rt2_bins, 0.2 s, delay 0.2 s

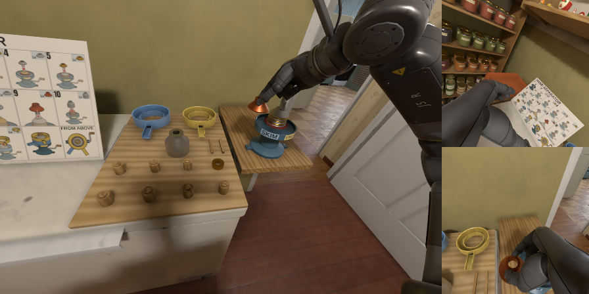R 540 -266 195, 32 44 -84, 81 -59 0, 13, tips 15 26 124, 16 65 125, 7 45 62, -10 42 56, -22 42 51. L 257 344 423, 82 -35 -46, -40 -92 -1, 96, tips 15 12 123, 21 -106 124, 4 -106 125, -13 -107 122, -28 -104 102. Base. Head -20 24. Camera 228 -32 331, 70 -31 -64, -33 -94 10

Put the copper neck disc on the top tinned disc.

0 131 103 136 127 129 125 255 128 128 128 128 128 128 128 128 128 128 128 128 128 128 128 128 128 128 128 128 128 0 128 128 128 128 128 128 128 128 128 128 128 128 128 128 128 128 128 128 128 128
